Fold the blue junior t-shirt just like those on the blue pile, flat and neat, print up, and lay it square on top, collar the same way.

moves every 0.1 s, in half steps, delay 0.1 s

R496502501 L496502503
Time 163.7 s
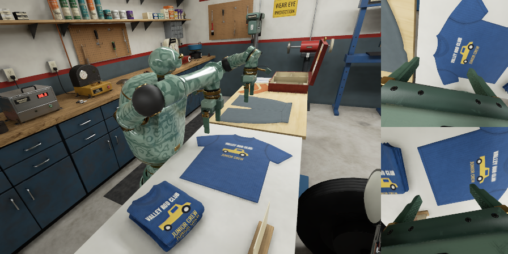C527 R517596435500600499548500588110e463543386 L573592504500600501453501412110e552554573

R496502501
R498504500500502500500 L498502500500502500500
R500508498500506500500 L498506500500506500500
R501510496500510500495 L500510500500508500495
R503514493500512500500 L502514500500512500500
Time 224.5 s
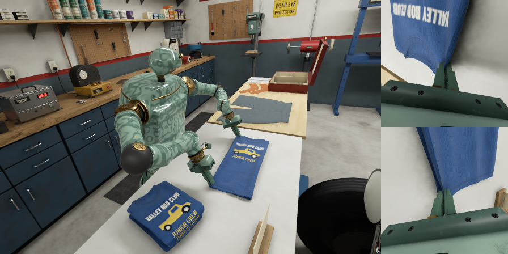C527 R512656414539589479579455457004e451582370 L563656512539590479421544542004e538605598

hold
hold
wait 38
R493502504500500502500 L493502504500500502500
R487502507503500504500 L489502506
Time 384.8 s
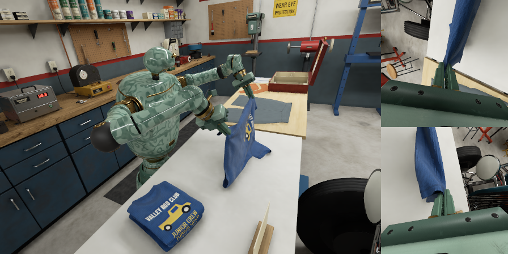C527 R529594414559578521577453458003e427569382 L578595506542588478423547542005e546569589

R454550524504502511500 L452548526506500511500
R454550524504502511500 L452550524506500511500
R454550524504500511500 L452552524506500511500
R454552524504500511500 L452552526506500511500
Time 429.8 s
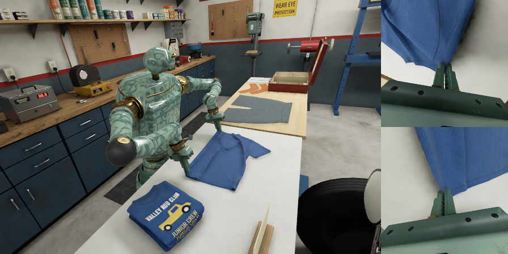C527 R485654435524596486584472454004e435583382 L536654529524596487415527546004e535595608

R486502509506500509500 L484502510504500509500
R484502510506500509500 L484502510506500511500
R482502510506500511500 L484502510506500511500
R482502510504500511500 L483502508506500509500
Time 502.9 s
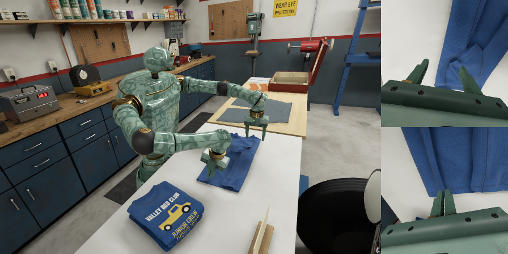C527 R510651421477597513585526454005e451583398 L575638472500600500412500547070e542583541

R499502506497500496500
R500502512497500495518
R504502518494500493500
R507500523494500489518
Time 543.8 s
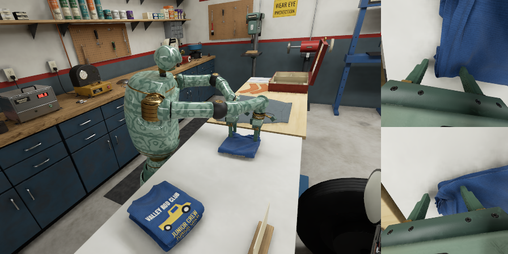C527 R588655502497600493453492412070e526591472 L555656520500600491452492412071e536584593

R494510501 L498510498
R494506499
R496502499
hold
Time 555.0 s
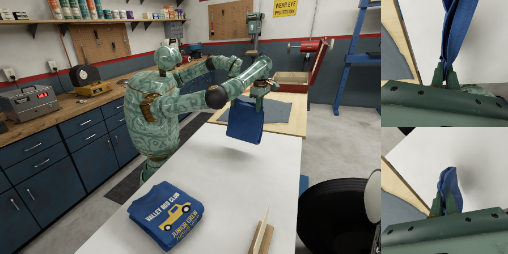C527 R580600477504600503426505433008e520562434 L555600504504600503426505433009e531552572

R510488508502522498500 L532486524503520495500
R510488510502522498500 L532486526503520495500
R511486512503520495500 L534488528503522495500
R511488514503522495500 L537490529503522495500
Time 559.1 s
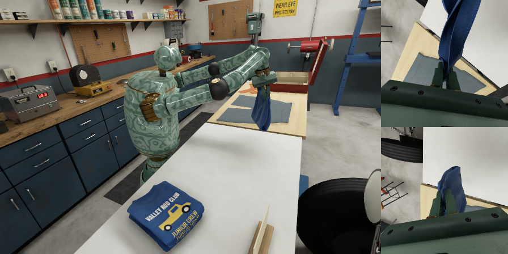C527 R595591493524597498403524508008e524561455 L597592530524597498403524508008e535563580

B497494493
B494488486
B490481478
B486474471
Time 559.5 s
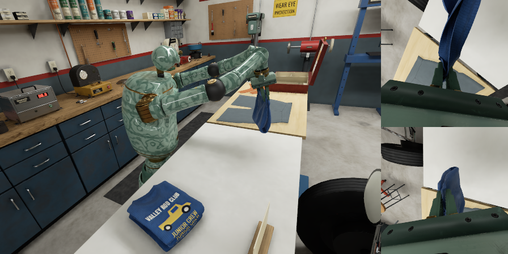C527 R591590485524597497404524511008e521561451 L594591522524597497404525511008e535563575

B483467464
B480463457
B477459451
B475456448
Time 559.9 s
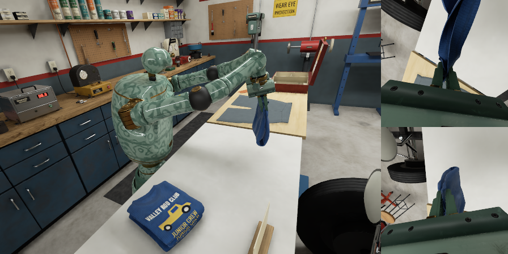C527 R576591452523597494405524522008e505561429 L584592488523597494406524522008e531563550

R498498502500500500506 B473453445
B472452442
B472452441
B472451441
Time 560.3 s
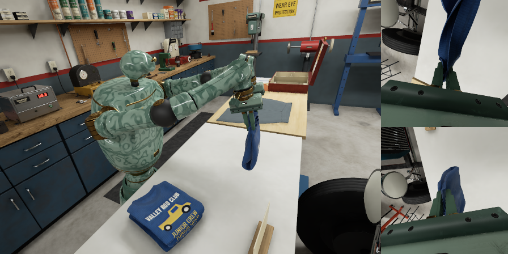C527 R548591409522597491411524538008e474561400 L562592443522597491411524538008e520563514

R496498501 B473452443
B474454445
B476457448
L498498502500500500506 B478461453
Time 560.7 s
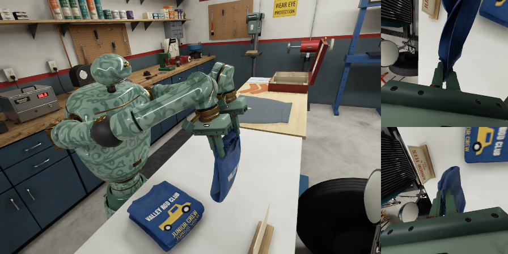C527 R512591371520597487418524553007e437561374 L532592403520597487419524553008e503563479

B481465458
B484471465
B487476472
B491483480
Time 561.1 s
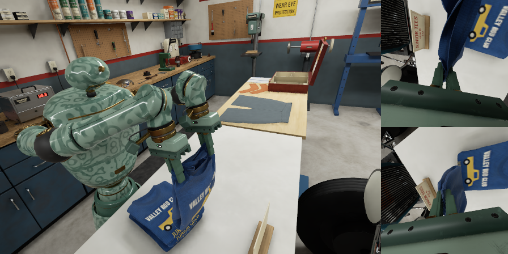C527 R483591349519597485425524562007e408561360 L507592377519597485426524562008e486563455

B495489487
hold
hold
hold
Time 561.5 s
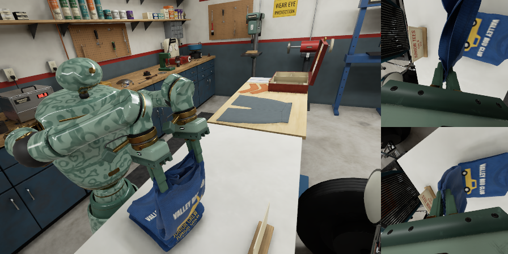C527 R475591343518597484427524564007e397561356 L500592371518597484428524565008e480563448

hold
hold
hold
hold
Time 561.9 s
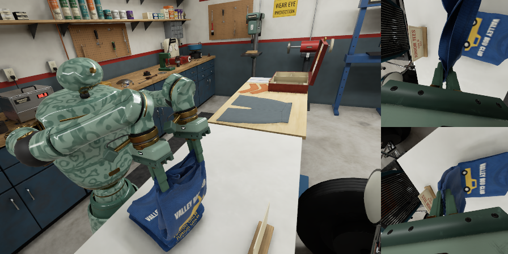C527 R476591343518597484427524564007e398561356 L500592372518597484427524564008e480563448

hold
hold
R502498498 L502498498
R505498495498500498500 L505500495498500498500
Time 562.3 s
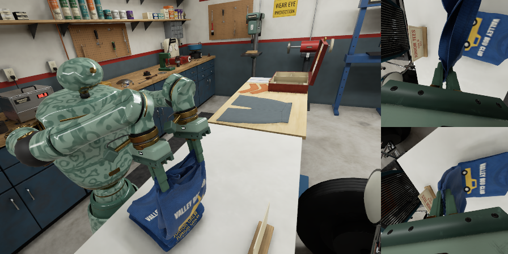C527 R476591343518597484427524564007e398561356 L500592372518597484427524564008e480563448

R509500492497500496500 L510502490497500496500
R512504487497500495500 L514504489497500495500
R515506485497500495500 L515504485495500495500
R517506484495500495500 L517504484495500495500
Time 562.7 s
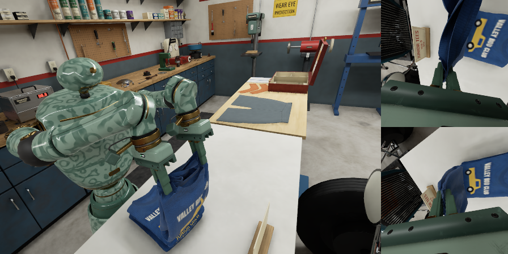C527 R478592341520596482428527564007e399561357 L503593369520596482428527564008e479564446

R517504484495500495500 L517506484495500495500
R514506487495502495500e505502505 L515508485495500495500
R510508490497502495500e502500500 L510508490
R507508493 L505508495497500496500
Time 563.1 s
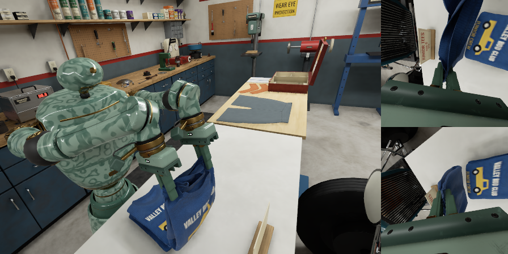C527 R482594338523595479429531563007e400562359 L507595366523595479429531563008e477565444

R500508498 L500510498
R495512505 L497512505500500500500
R491516508 L491514508
R488518511500500502500 L488518511502500502500
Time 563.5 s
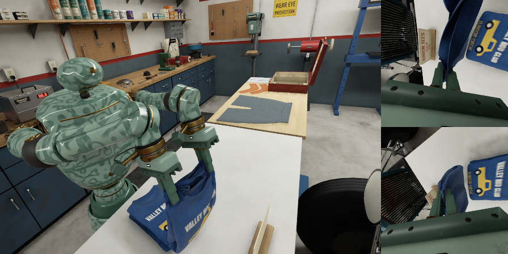C527 R482597338524595479429532563007e400564357 L507597366524595478429532562008e478566445

R486516511 L486518513
R484516513502500502500 L484514513
R483512516502500502500 L483510516502502502500
R481508518502500502500 L481510516503502504500
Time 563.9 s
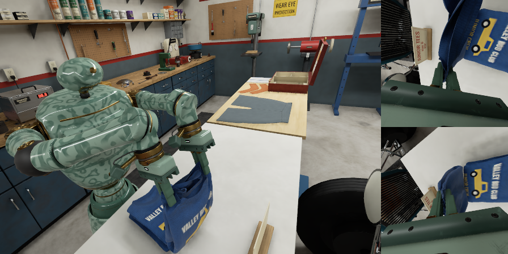C527 R479600340523595479429531563007e397566353 L504601368524595479429532563008e481569448

R477506519503500504500 L477508519503500504500
R474506522 L476506521
R474506522502500502500 L474504524502500502500
R472506524503500504500 L472506524503500504500
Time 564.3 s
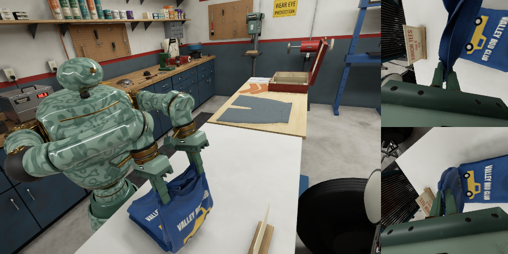C527 R475602344522596480428530563007e393568349 L499603372522596481428529563008e484571452

R472506524 L473506526
R472506524 L472508524
R472508522 L474508524
R472510522500500500500 L472510524500500500500
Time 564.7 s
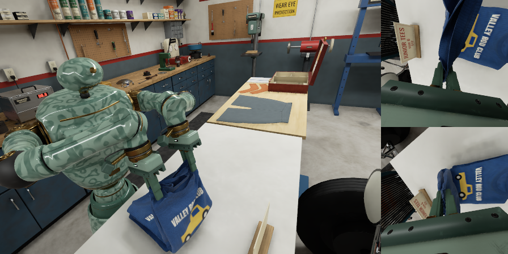C527 R469604349521596481428528564007e389569346 L493605377521596481428528563008e488571456

R472512524500500498500 L472512524500500498500
R473512526497500496500 L472512524497500496500
R472512524497500496500 L472514524
R472514522497500496500 L473516526497500496500
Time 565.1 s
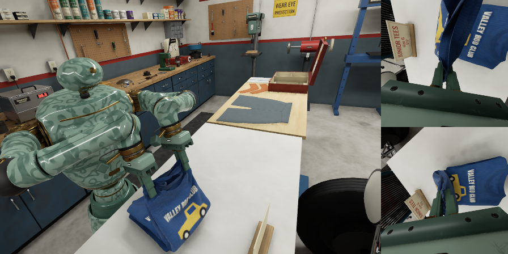C527 R463607354523595480429531563007e385571342 L488607382523595480428531563008e491572461

R474516522497500496500 L474516524497500496500
R476516521495500497500 L476516521497500496500
R478516521495500497500 L477516519497500495500
R477518519495502495500e486502491 L477518519495500495500
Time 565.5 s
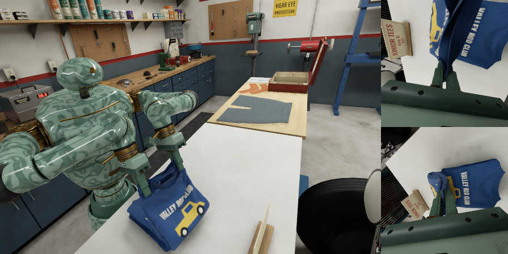C527 R458610359526594477429534562007e381574340 L482611387526594477429534562008e493574466

R477520519497502495500e484502491 L477520519495500495500
R479520519497500495500 L479520519497500495500
R479520519495500495500 L479520519497502495500
R481524516495500495500e491506494 L481524518495502495500
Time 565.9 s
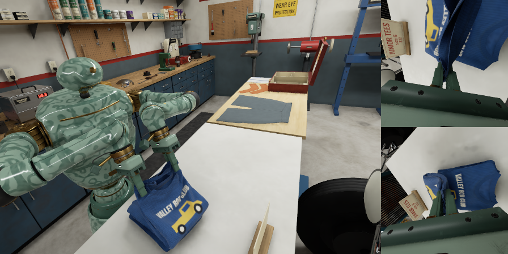C527 R453615363530592474431539561007e378575338 L478616391530592474431539561008e494576469

R483522516495500495500e491496494 L485522515495500495500
R484520513e491500494 L484520513497500496500
R484520513497500496500 L484520513497500496500
R484520513497500495500 L484520513497500495500
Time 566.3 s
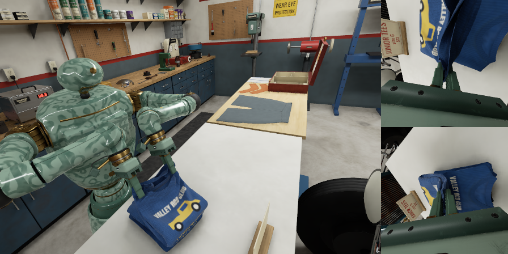C527 R450620366533590471433544560007e376576337 L474621394532590471432544560008e495579471

R484520513495500495500 L486520513497500495500
R486520511495500497500 L486522511497500495500
R486520511497500496500 L486522511495500497500
R486520511497500496500 L486520511495500497500
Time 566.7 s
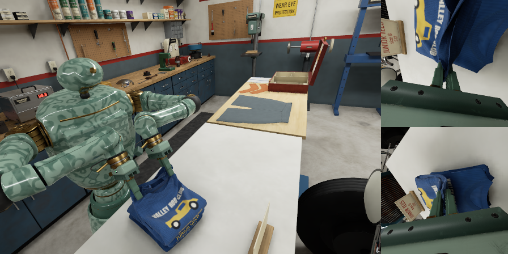C527 R447625369536588468434548558007e376579336 L471626397536588468434548558008e495581471

R489518508497500496500 L490516510497500496500
R491516508497500496500 L491514508497500496500
R493510506497500496500 L493512507
R495506505 L497506505500500498500
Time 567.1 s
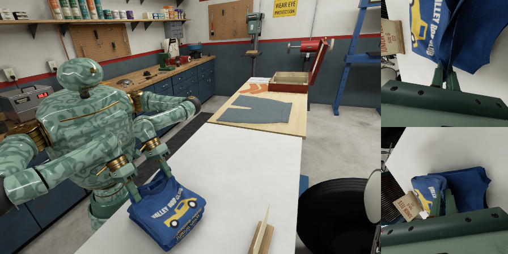C527 R445629371538586467435551557007e375581336 L469629398538586466435551557008e495584472

L498502502
L498500500500500498500
hold
hold
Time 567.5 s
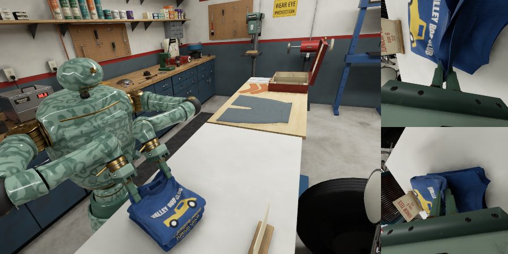C527 R444629371539586466436551557007e375582336 L469630399539586466436551557008e495584472

hold
hold
L500498500
L502498498
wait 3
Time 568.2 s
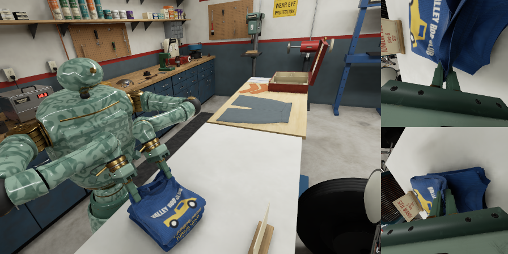C527 R444629371539586466436551557007e375582336 L469630398539586466436551557008e495584472

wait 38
R495506503498500498500 L495506505498500498500
R491512508497500496500 L492514510497500496500
R488518513495500495500 L488518513497500495500
R488522511e505494503 L488520511497500495500
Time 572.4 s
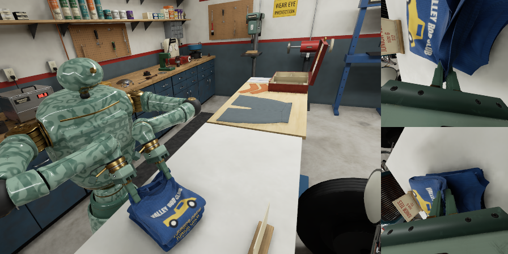C527 R443631372540585465437553556007e375582336 L468632400540585465437553556008e495585472

R490520510497500496500e505482503 L488520511497500496500
R491514508497500496500e507482505 L491516508498500498500
R491512508e507484503 L493514507498500498500
R493512506500500498500e507486505 L493514507498500498500
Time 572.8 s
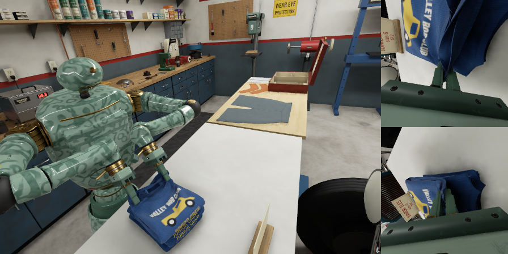C527 R441636374542582463438557554007e376580337 L466636401542583463438556555008e495588472

R495508503e505488505 L495508505
R495506503e503492504 L496504503500500498500
Re500496500
hold
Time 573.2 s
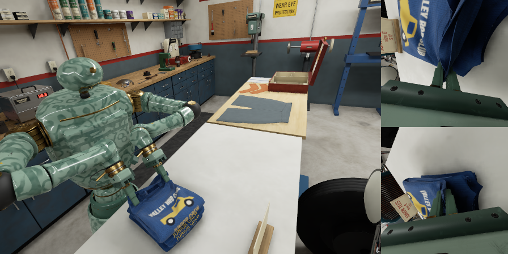C527 R440638375543582463438557554007e377577337 L465638402543582462439557554008e495590472

hold
hold
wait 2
R500500502498500500500
hold
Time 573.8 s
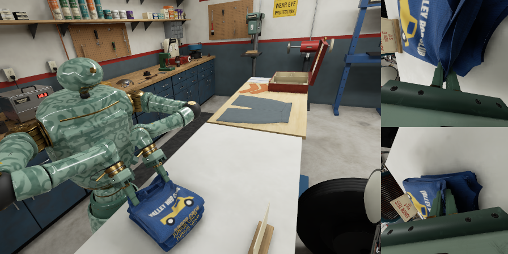C527 R440638375543582463438557554007e377577337 L465638402543582462439557554008e495590472

hold
R498498500
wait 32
R496500503 L496500503
L495500505
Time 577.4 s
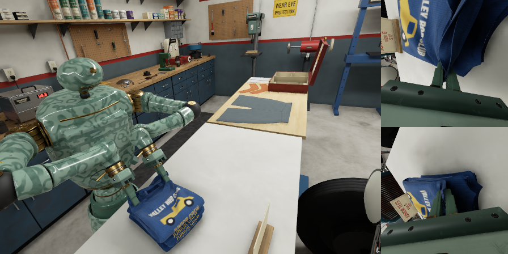C527 R440638375543582462438557554007e378577337 L465638402543582462439557554008e495590472

R495500505 L495500505
R495500505500500500510 L497500505500500500510
R498498502500500500506 L498500502500500500505
R502496498500500500517 L502498498500500500508
